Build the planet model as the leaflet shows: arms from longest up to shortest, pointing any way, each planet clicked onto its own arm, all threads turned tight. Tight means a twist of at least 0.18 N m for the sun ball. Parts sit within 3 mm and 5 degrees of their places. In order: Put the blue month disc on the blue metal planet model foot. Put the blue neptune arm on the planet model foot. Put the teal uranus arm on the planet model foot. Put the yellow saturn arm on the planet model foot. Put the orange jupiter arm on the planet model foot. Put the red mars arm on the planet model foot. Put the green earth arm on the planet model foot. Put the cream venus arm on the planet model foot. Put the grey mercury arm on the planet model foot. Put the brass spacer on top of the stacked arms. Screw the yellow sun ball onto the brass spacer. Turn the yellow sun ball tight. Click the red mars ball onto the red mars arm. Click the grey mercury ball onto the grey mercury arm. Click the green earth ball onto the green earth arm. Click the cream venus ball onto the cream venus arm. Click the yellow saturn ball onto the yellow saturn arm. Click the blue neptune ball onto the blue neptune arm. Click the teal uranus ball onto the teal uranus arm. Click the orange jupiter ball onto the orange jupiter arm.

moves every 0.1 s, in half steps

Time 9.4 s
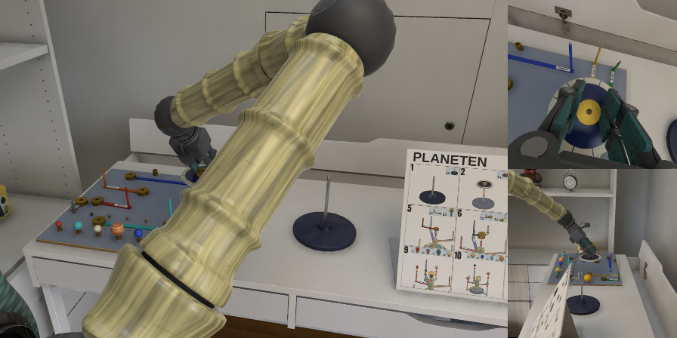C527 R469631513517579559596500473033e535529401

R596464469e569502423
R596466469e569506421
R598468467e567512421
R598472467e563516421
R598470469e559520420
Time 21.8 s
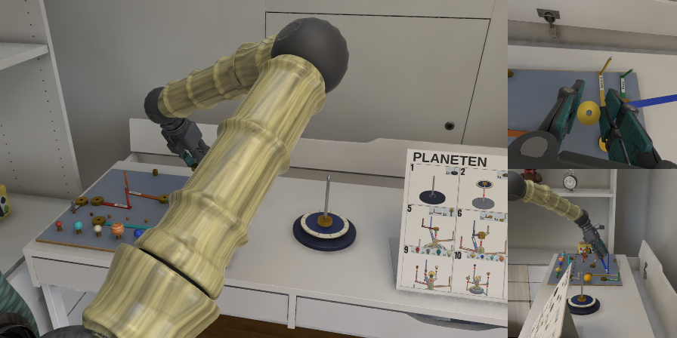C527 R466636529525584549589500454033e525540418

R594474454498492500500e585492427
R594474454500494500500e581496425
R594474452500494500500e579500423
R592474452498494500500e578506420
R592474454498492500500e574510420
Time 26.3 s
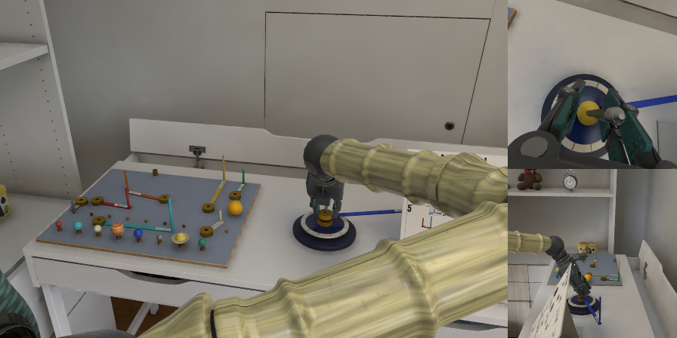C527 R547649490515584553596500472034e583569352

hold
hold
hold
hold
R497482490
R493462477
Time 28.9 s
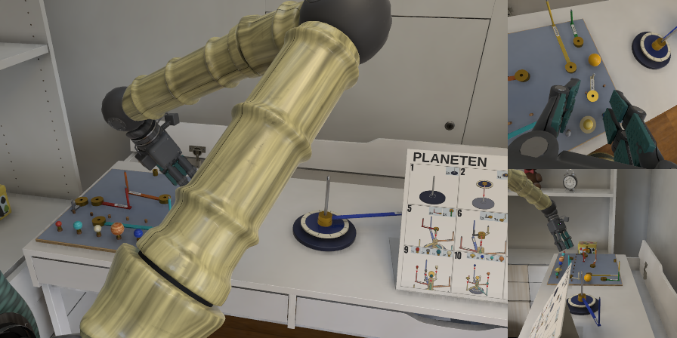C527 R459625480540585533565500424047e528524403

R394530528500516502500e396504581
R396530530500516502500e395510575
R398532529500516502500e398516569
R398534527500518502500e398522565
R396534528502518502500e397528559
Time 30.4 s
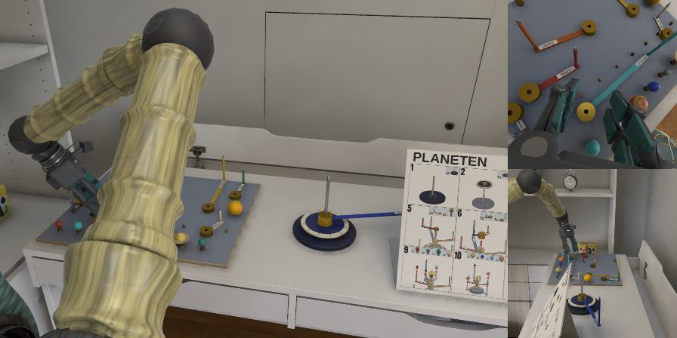C527 R403649495546587520541500409047e471540437

hold
R500520500
R498542502
R498550502e490526515
R498540500e496524514
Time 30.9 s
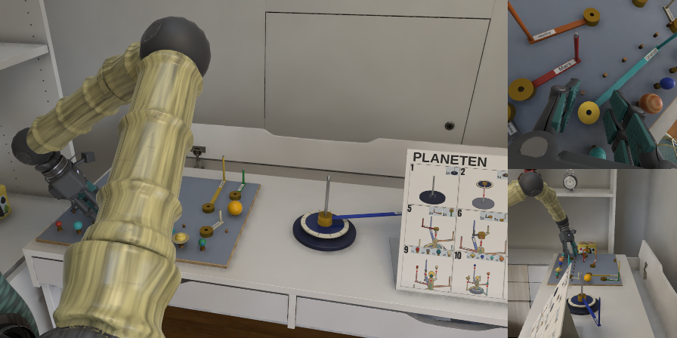C527 R403657495546587520541500409047e469543439

R500522500
hold
hold
R500498498500500500460
R500498498500500500460
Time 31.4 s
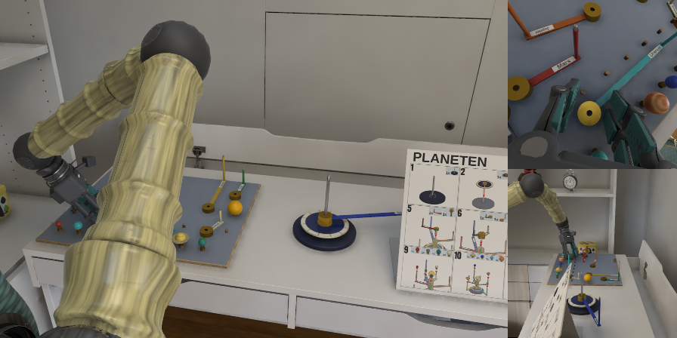C527 R403658495546587520541500409041e469545440

R500500500500500500460
R498500500500500500467
hold
R500500500
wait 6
R500502500
hold
hold
R500486500
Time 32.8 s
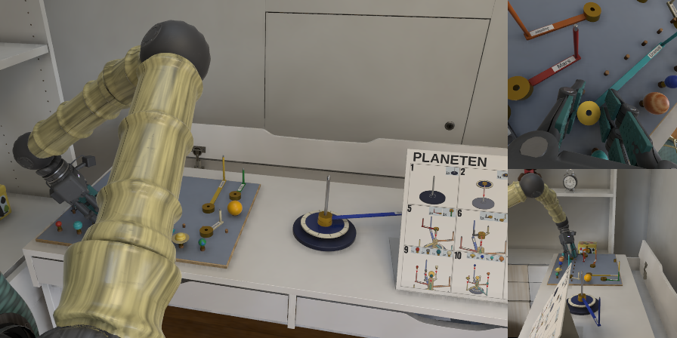C527 R403658495546587520541500409033e469545440

R506468501e513482489
R530450499500498500500e538470480
R561442497500496500500e564462471
R585444496500490500500e585458463
R597454495500486500500e595464459
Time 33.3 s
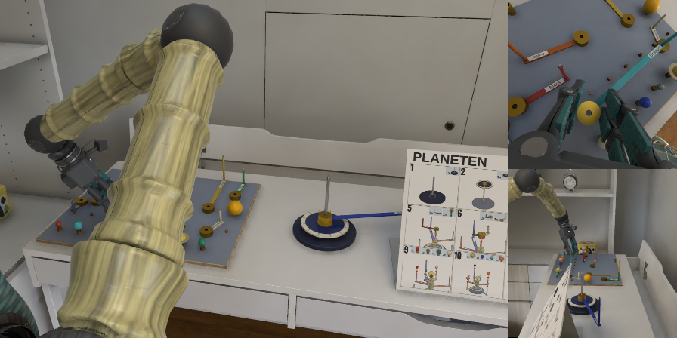C527 R415646495545587523545500411033e482536434

R603462496500484500500e600470455
R605468496500484500500e600476451
R605470496500484500500e598482449
R605472496498484498500e597488447
R607474496498486498500e597492443
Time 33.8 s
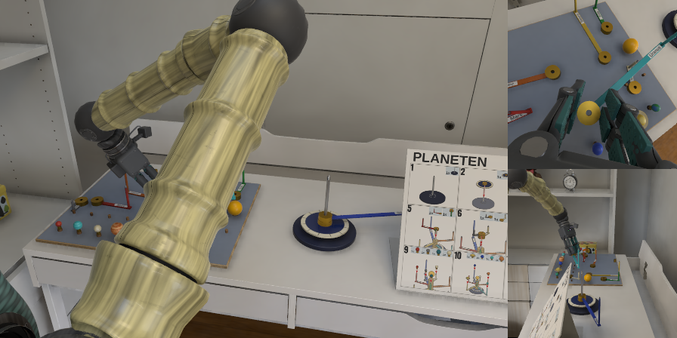C527 R443638494540587529558500419033e510530421

R607474496500486500500e596496438
R607474496500484500500e596500435
R605474496500484500500e592506432
R605476496500484498500e589510430
R605476496500484498500e587514425
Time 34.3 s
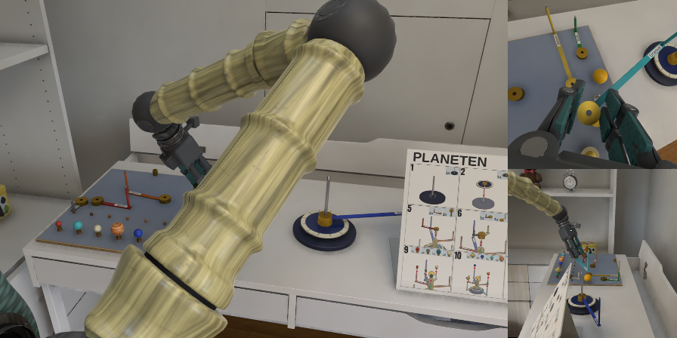C527 R473631493536587535570500429033e536531402

R607476496500484500500e583518423
R607476496500484500500e581524423
R605476496500484500500e575528422
R605476496500484498500e569532423
R605474496500486498500e565536423
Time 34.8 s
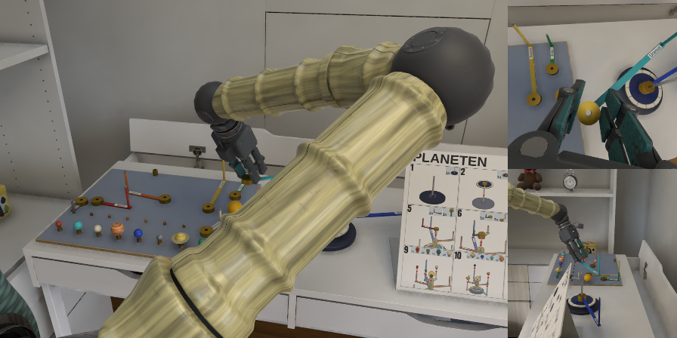C527 R503625493530587541580500441033e559538381

R605474496500486500500e561538424
R605474496500484500500e557540426
R605476496500484498500e550542429
R603476496500486498500e544544435
R599476497500488500500e537542442
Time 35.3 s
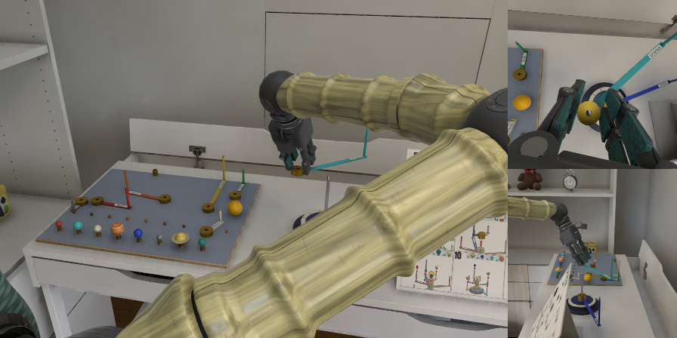C527 R529619492524587544588500452033e574550361

R579480497500492500500e525530459
R555486496e515518476
R524492499e507510491
R504496500
hold
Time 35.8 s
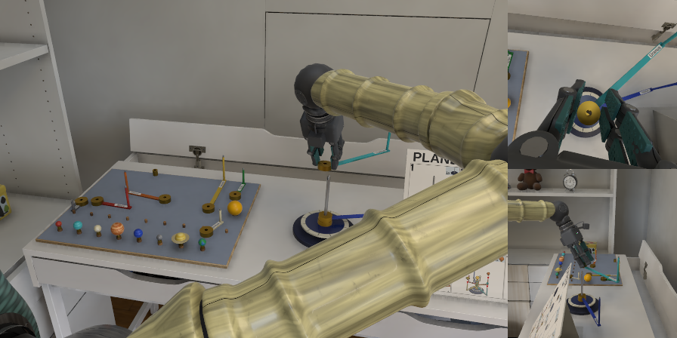C527 R545615491521587545590501456033e578555354

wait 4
R496496500
hold
R498498500
hold
hold
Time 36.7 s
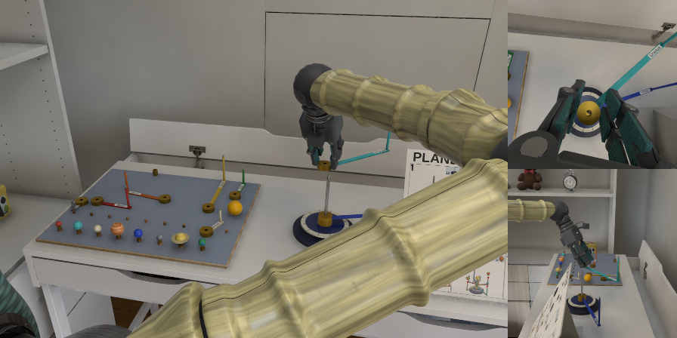C527 R545615491522587545590500456033e578555354

R505500494498500496500
R511504491495500491500
R509510493495500489500
R504516496497500492500
R500518498
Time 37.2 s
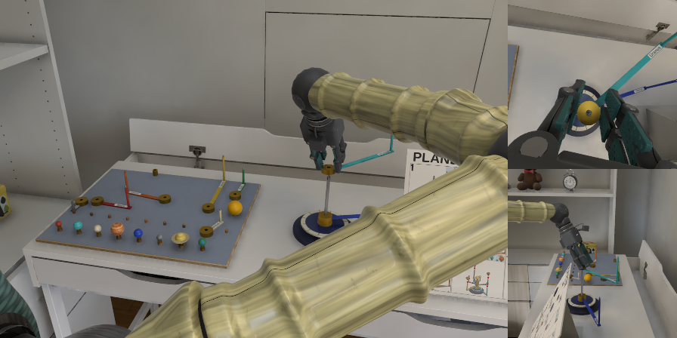C527 R547618490527586543590494456033e577554355

R498518498498500498500
R496516500
R496512502
R496508502
R496510500502500502500
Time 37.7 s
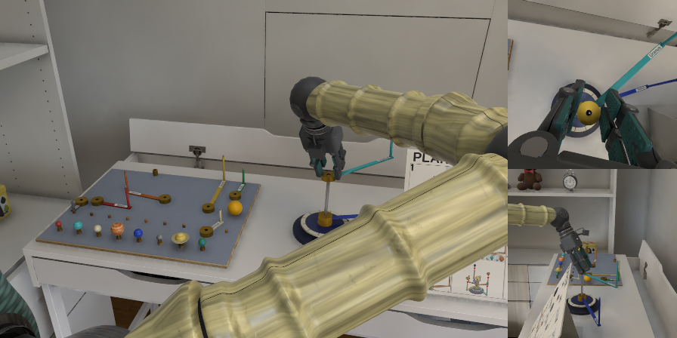C527 R547622490528586542590492456033e577554356

R498512500505500509500
R502510498508500515500
hold
hold
hold
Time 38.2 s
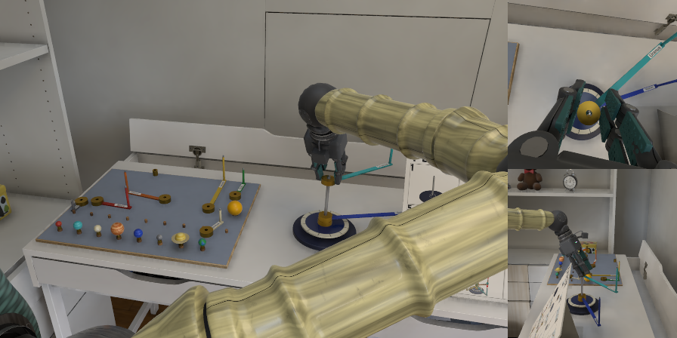C527 R548625490522587545590500456033e579559353

hold
R498512500
R498530500
R498552500
R498564500e505522511
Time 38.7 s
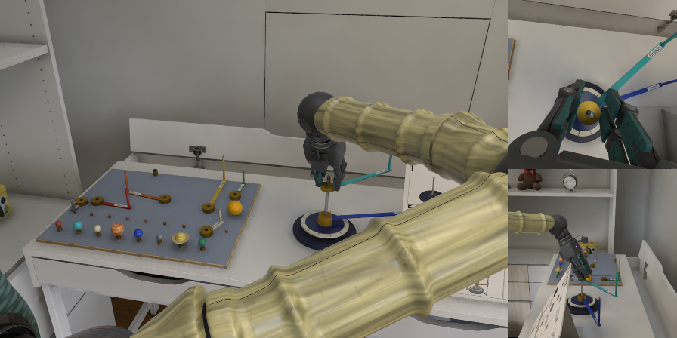C527 R547629490522586545590500456033e580560354

R498570500e504526515
R498568500
R498552500
R498536500500500500514
R498516500
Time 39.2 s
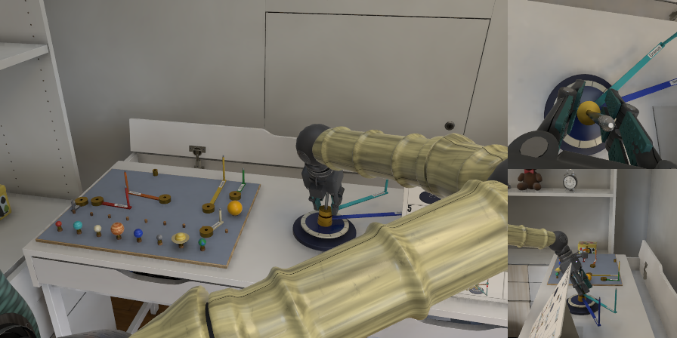C527 R548647490522586545590500456034e580564357

hold
hold
R498498500
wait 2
R495484491
R490466483
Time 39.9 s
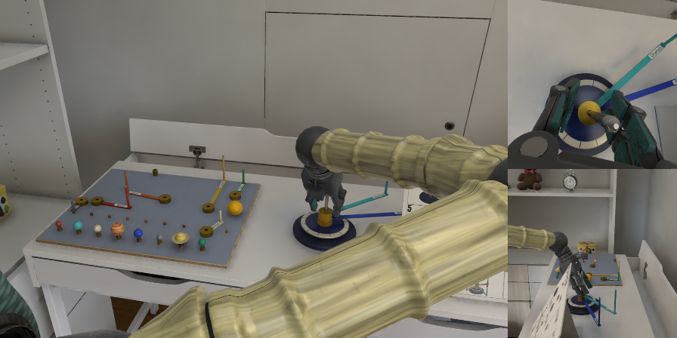C527 R547646489522586545590500456047e581564357

R483442470
R478422461e509498459
R469412458e506496462
R460412459
R448416466
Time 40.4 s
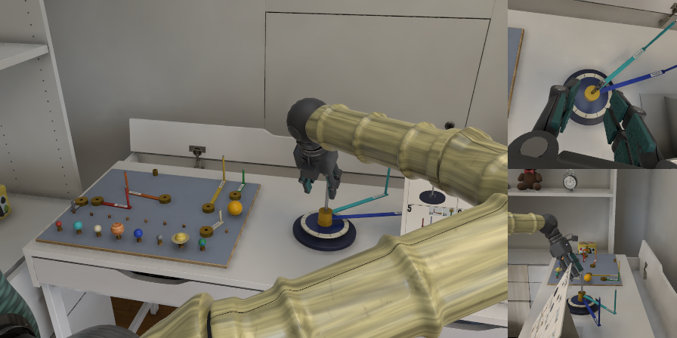C527 R541629480522586546590500456047e582563347

R437422473
R419440491498500502500
R406462509496498502500e466440550
R402492527487492505500e457442574
R405516537481486508500e452448585
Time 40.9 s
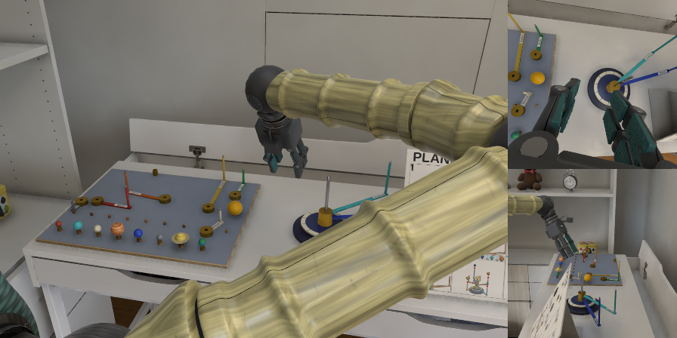C527 R518614478520588542591500458047e575549356

R412532546479484510500e449460595
R417542553479484510500e448474599
R421550555477484509500e446486601
R423554554477484507500e446498603
R427556554477484507500e444506600
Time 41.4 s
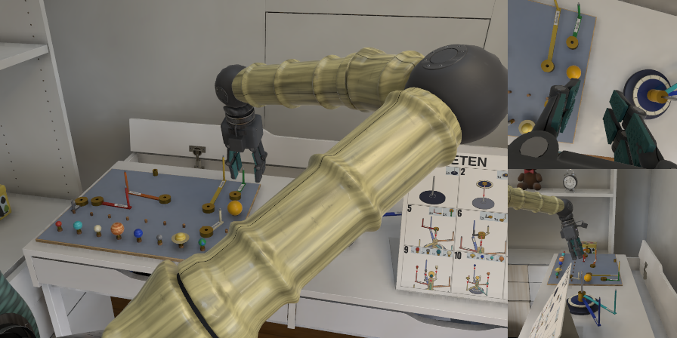C527 R498624490509596526596499471047e560542383

R427556554479484508500e442514600
R427558554479484506500e440524600
R430560552477484505500
R434564549479484506500
R441564544485488504500
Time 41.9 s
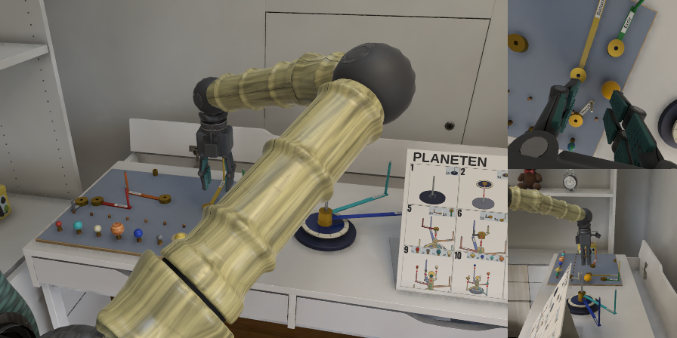C527 R477642506501600504599500487047e542548409

R458554529492494501500e459534556
R476540517
R491520507
R498506502
hold
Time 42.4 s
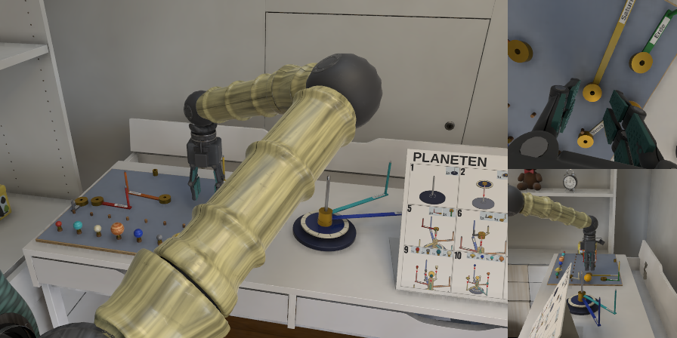C527 R471651511500600500599500490047e536553418

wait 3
R500498498
hold
hold
R500500500
hold
hold
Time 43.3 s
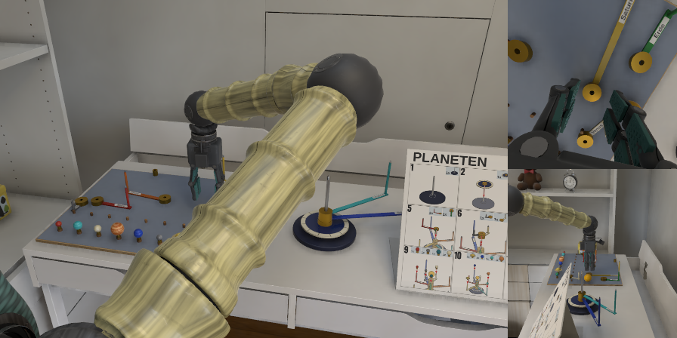C527 R471651511500600500599500490047e536553418

R500520500
R498542500
R498548500e501524512
R498538500
R500522498
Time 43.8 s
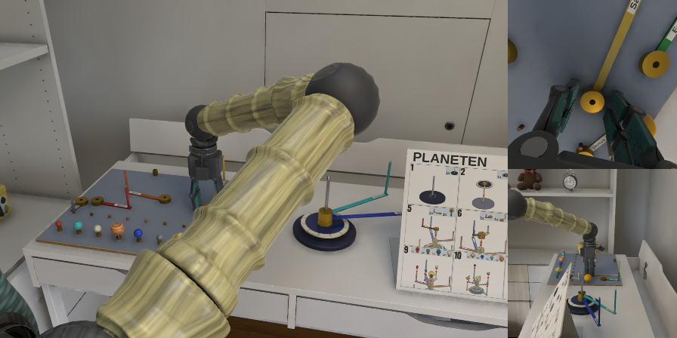C527 R471660510500600500599500489047e536557420

hold
hold
R498498500500500500460
R498500500500500500460
R500500500500500500460
